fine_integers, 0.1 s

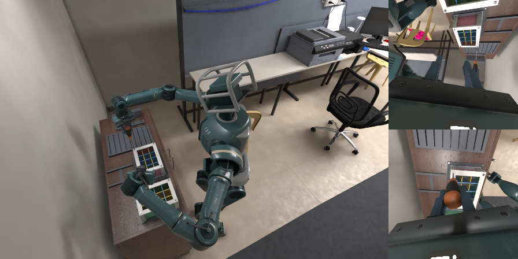R 589 -65 1087, 1 -1 -100, -74 -67 0, 29. L 389 258 1160, 1 -71 -71, 100 1 0, 46. Base. Camera 141 758 1975, 4 -69 -72, -100 -6 -1
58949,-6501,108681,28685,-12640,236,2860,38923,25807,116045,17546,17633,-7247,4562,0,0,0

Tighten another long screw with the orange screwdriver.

58840,-6504,108679,30996,-4943,254,24,38916,25807,116050,17543,17635,-7247,4562,3,-14,0
